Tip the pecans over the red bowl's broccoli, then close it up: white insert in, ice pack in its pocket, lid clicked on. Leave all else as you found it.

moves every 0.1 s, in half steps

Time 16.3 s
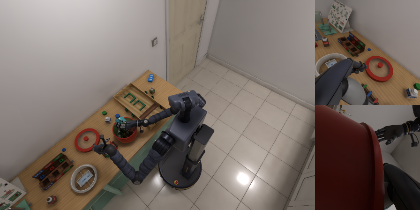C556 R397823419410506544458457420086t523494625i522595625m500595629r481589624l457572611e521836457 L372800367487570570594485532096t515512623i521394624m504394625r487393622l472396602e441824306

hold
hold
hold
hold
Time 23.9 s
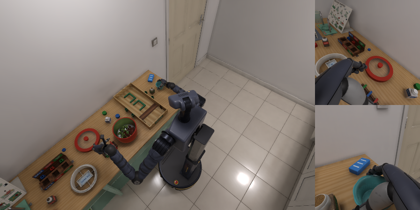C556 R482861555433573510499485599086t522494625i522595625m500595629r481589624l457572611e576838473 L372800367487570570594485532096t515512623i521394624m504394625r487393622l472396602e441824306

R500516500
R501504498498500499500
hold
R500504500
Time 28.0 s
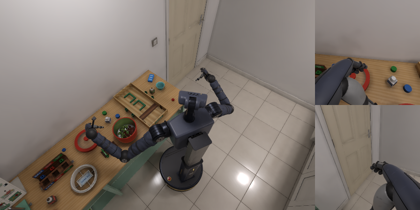C556 R591815544446575540548488587096t515474615i521620615m504620617r488620613l472617592e641822442 L357797407523584550594493467096t515512623i521394624m504394625r487393622l472396602e417813347

B495500418
B495500417
B494500418
B494500419
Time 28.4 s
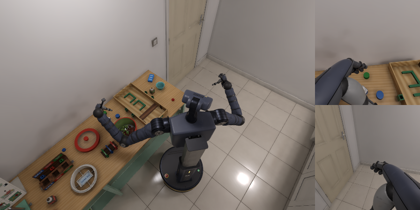C556 R633815524458575552568489572096t515474615i521620615m504620617r488620613l472617592e655822412 L372798450535584542583493445096t515512623i521394624m504394625r487393622l472396602e414813376

B495500421
B495500423
B495500427
B496500431
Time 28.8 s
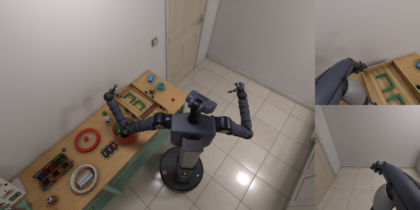C556 R666815496471575560583489554096t515474615i521620615m504620617r488620613l472617592e662822382 L395798485544584533568493427096t515512623i521394624m504394625r487393622l472396602e419813403

B496500436
B496500441
L498500499 B496500447
R497500500 B497500454
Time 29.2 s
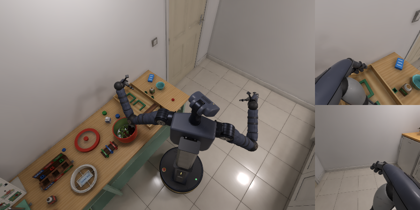C556 R687815469483575564592489538096t515474615i521620615m504620617r488620613l472617592e662822358 L418797508549584524553493416096t515512623i521394624m504394625r487393622l472396602e427813424

B497500461
L498500499 B498500467
R499498502 B498500474
L498500499 B499500482
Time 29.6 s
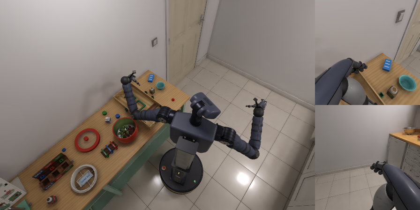C556 R695815454489575566595489529096t515474615i521620615m504620617r488620613l472617592e660822345 L432797519551584519545493411096t515512623i521394624m504394625r487393622l472396602e433813434

R498500503500498500500 L497500498 B499500491
B498500499
B492500509
B482500521
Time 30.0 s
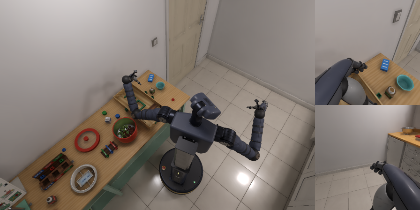C556 R696816451489575566595489528096t515474615i521620615m504620617r488620613l472617592e659822343 L434798519552584518543493410096t515512623i521394624m504394625r487393622l472396602e433813434

L495498494 B470499534
L491498489501498498500 B460499544
R493494493 B452498552
L497498493 B445497559
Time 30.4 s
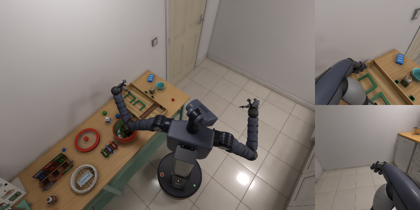C556 R677815455481575564591489540096t515474615i521620615m504620617r488620613l472617592e655822343 L408798488549583525555493417096t515512623i521394624m504394625r487393622l472396602e419814404

R500500500 B440497566
B436496569
L501496496 B435496572
B435496572
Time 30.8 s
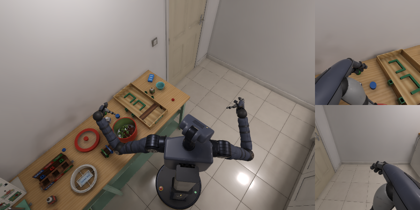C556 R646815456468575558580489559096t515474615i521620615m504620617r488620613l472617592e648822342 L376798430543583535572493431096t515512623i521394624m504394625r487393622l472396602e405814351

B438496568
R503502502 B442496564
B448497557
L504500505 B455498548
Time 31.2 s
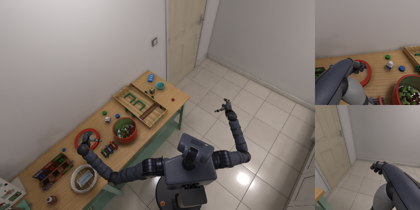C556 R617815450457574551567488573096t515474615i521620615m504620617r488620613l472617592e642822340 L357797371535583543584493446096t515512623i521394624m504394625r487393622l472396602e402814299

R503502502 B464498539
L503502507 B474499529
L501502508 B484499516
R504504505 L501502513
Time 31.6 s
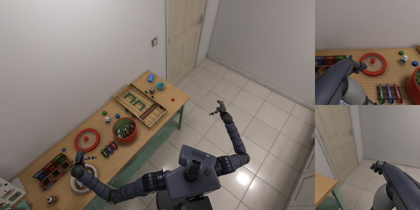C556 R605815444453574547560488579096t515474615i521620615m504620617r488620613l472617592e639822337 L353797343530583547589493454096t515512623i521394624m504394625r487393622l472396602e404814276

hold
R503504507
L500500500
hold
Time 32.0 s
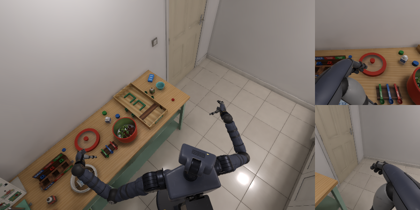C556 R605816446452575547560489579096t515474615i521620615m504620617r488620613l472617592e640822337 L354798345530583546589493454096t515512623i521394624m504394625r487393622l472396602e404814276

hold
hold
hold
hold
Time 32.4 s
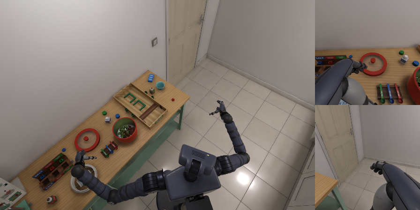C556 R605815445452574547560489579096t515474615i521620615m504620617r488620613l472617592e640822337 L353798344530583546589493455096t515512623i521394624m504394625r487393622l472396602e404814276

hold
L491510489500502503500t500496501i500505501m500505500r500505500l500503502
L482522480501504506500
L469538471503508510500i500506501m500505500r500505500l500503502
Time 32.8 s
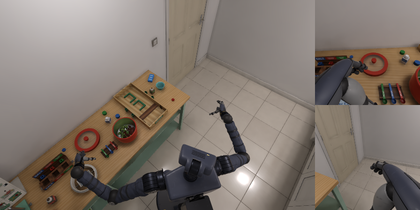C556 R605815445452574547560489579096t515474615i521620615m504620617r488620613l472617592e640822337 L352800342529584546588495453096t515509624i521399625m504398625r488397622l472398603e405815275

L457552460502510514500t500495500i500504500m500505500r500505500l500504502
L450562450501510516500t500489502i500505501m500502500
L446566445498512516500t500497500i500501500m500503500l500502501
L445566446494514515500t500488502i500506501m500504500
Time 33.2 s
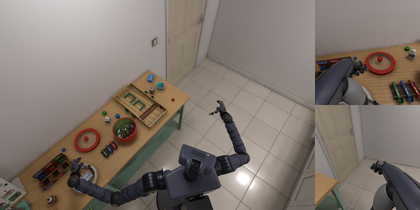C556 R605815445452574547560489579096t515474615i521620615m504620617r488620613l472617592e640822337 L341813331524586544584505446084t515501625i521404626m504401625r488402622l472402605e409819272

L445566449488512516500t500503499i500499499m500501500
L445566449481512516500
L445566449475512514500m500499500
L448568453472510512500
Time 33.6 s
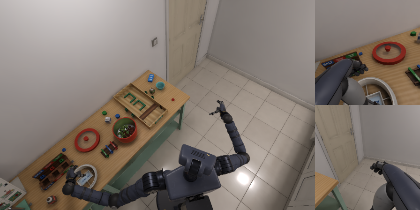C556 R605815445452574547560489579096t515474615i521620615m504620617r488620613l472617592e640822337 L328828319518593531577506437085t515503624i521403625m504403625r488402622l472401605e407816269

L454574458473508510500
L466576468479506509500
L479572481488504506500
L491558491495502504500
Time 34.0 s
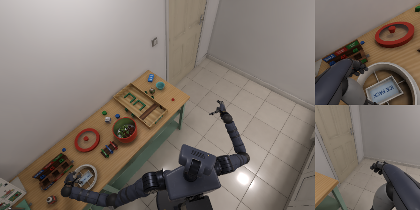C556 R605815445452574547560489579096t515474615i521620615m504620617r488620613l472617592e640822337 L320845311514598515574500432086t515504624i521403625m504403625r488402622l472401605e405813269

L498540499
L500518500
hold
hold
hold
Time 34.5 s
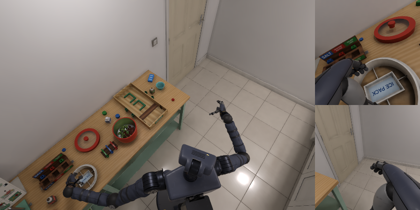C556 R605815445452574547560489579096t515474615i521620615m504620617r488620613l472617592e640822337 L320850311513598514574500432086t515504624i521403625m504403625r488402622l472401605e406814270

hold
L500512500
L500526500500502500500
L500538500
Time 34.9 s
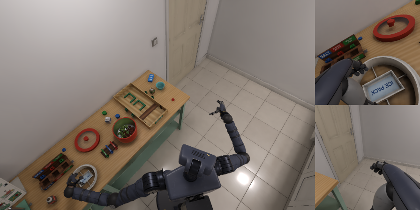C556 R605815445452574547560489579096t515474615i521620615m504620617r488620613l472617592e640822337 L320854311513598514573500432086t515504624i521403625m504403625r488402622l472401605e406815270

L500546500
L502548501
L502544501
L502534501
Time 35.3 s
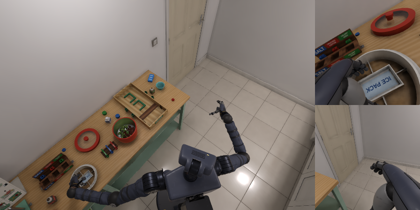C556 R605815445452574547560489579096t515474615i521620615m504620617r488620613l472617592e640822337 L320864311513598514573500432086t515504624i521403625m504403625r488402622l472401605e407817272

L500528500
L500524500
L500520500
L500512500
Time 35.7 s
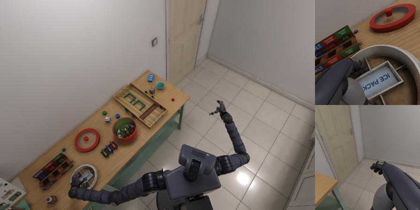C556 R605815445452575547560489579096t515474615i521620615m504620617r488620613l472617592e640822337 L320869311513598514573500432086t515504624i521403625m504403625r488402622l472401605e407817274

hold
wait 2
Lt502486501i500511502m500511500r500511501
Lt503476502i501511502m499510501r498511501
Lt502479502i503506502m498505503r496509501
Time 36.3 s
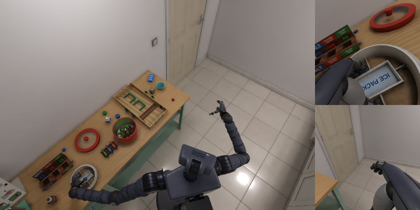C556 R605815445452575547560489579096t515474615i521620615m504620617r488620613l472617592e640822337 L320869311513598514573500432067t517493625i521410627m504410626r487410622l472401605e407817274

Lt501480500i503506501m498505502r497507501
Lt500479499i504505501m498505502r496507501
Lt499479499i504507501m497505502
L500502500498500499500t498478499i504508501r497508501
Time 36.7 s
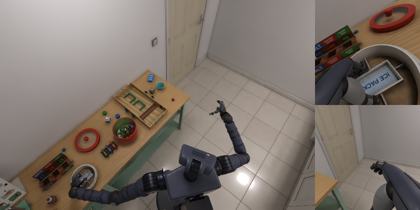C556 R605815445452574547560489579096t515474615i521620615m504620617r488620613l472617592e640822337 L320868311513598514573501432063t518488627i524409627m502410628r483411623l471402606e407817274

Lm498505502
Lm499504501
Lt498478498r499509500
hold
hold
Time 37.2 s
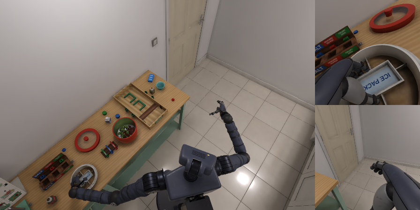C556 R605815445452574547560489579096t515474615i521620615m504620617r488620613l472617592e640822337 L320868311512598514573501431063t518488627i525410628m501410630r482411624l470402606e407817274

L498488499
L498468499
L499438502
L503414502
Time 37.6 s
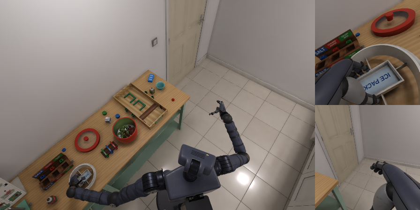C556 R605815445452575547560488579096t515474615i521620615m504620617r488620613l472617592e640822337 L320859311513598514573500432063t517488627i525410628m501410630r482411624l470402606e407817272

L509400509500502500500
L514396518500504500500
L525406535500506500500
L537418551500508500500
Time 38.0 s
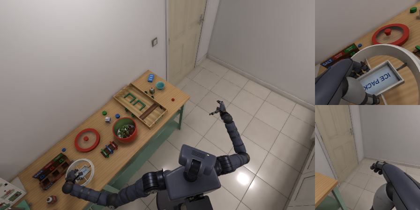C556 R605815445452575547560488579096t515474615i521620615m504620617r488620613l472617592e640822337 L324838317513598513571500429063t517488627i525410628m501410630r482411624l470402606e406813269

L550438565501512498500
L559456576501514498500
L563476581500514500500e501506508
L563488584500516500500
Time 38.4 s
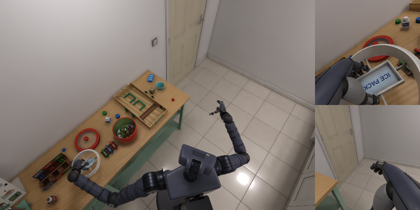C556 R605815445452575547560488579096t515474615i521620615m504620617r488620613l472617592e640822337 L335830332514598511564500423063t517488627i525410628m501410630r482411624l470402606e406814271

L565494585501516498500
L565494585501514498500
L566496583501514498500
L566496583500516500500
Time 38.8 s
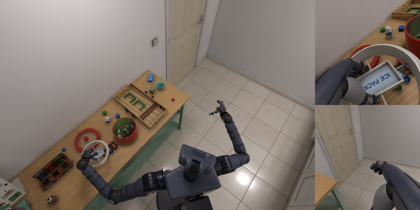C556 R605815445452575547560488579096t515474615i521620615m504620617r488620613l472617592e640822337 L350829350515598509555499416063t517488627i525410628m501410630r482411624l470402606e406816275

L565496585500516500500
L565494585503514500500
L565494585503514500500
L565494585500516500500
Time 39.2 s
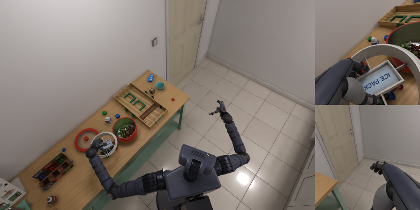C556 R605815445452575547560488579096t515474615i521620615m504620617r488620613l472617592e640822337 L366828372516598507543499410063t517488627i525410628m501410630r482411624l470402606e404815283

L563494584500516500500
L563496584501514498500
L565496585503514500500
L565494585502514501500
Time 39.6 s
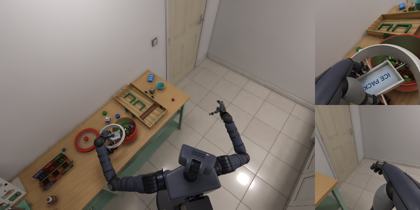C556 R605815445452575547560488579096t515474615i521620615m504620617r488620613l472617592e640822337 L379827388517598505534499406063t517488627i525410628m501410630r482411624l470402606e403814296

L566494583500514500500
L564494582500514500500
L560496577501514498500
L552496569503512500500
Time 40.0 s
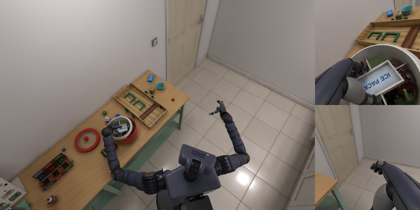C556 R605815445452575547560489579096t515474615i521620615m504620617r488620613l472617592e640822337 L394827408518598503522499402063t517488627i525410628m501410630r482411624l470402606e406813312

L539496549502508501500
L525496530500506500500
L512498514
hold
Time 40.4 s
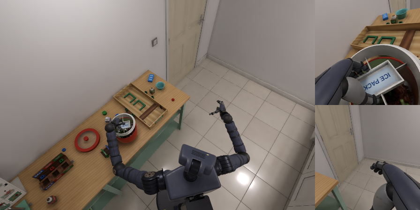C556 R605815445452575547560489579096t515474615i521620615m504620617r488620613l472617592e640822337 L399826414517598502518499402063t517488627i525410628m501410630r482411624l470402606e409813319

hold
hold
hold
L500512500
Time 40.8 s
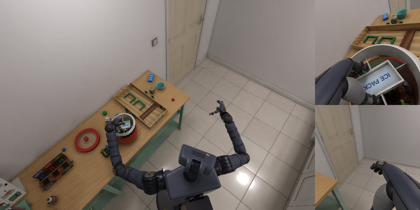C556 R605815445452575547560489579096t515474615i521620615m504620617r488620613l472617592e640822337 L399826414517598502518499402063t517488627i525410628m501410630r482411624l470402606e409813319

L499524502
L497530500
L498530499
L501528498
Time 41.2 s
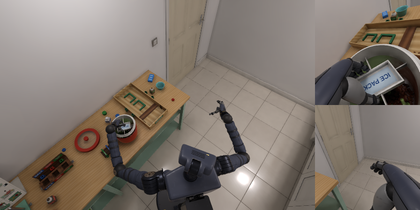C556 R605815445452575547560489579096t515474615i521620615m504620617r488620613l472617592e640822337 L398833414517598502518499402063t517488627i525410628m501410630r482411624l470402606e410815318

L503524500
L500522500
L500522500
L500522500
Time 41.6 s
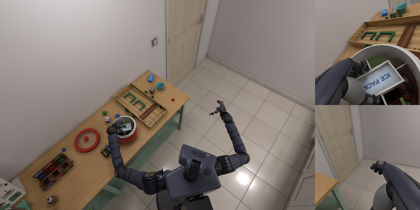C556 R605815445452574547560489579096t515474615i521620615m504620617r488620613l472617592e640822337 L399839414517598502518499402063t517488627i526410628m501410630r482411624l470402606e411817317

L500522500
L500522500
L500520500
L500512500
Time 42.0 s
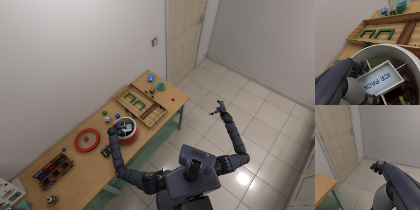C556 R605815445452575547560489579096t515474615i521620615m504620617r488620613l472617592e640822337 L399843414517598502518499402063t517488627i526410628m501410630r482411624l470402606e412819316

hold
hold
hold
hold
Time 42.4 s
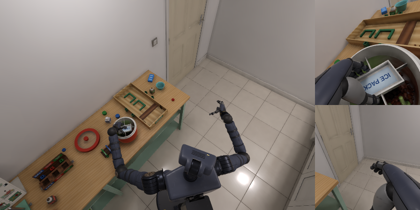C556 R605815445452574547560489579096t515474615i521620615m504620617r488620613l472617592e640822337 L399844414517598502518499402063t517488627i526411628m501410630r482411624l470402606e412819316

hold
hold
hold
hold
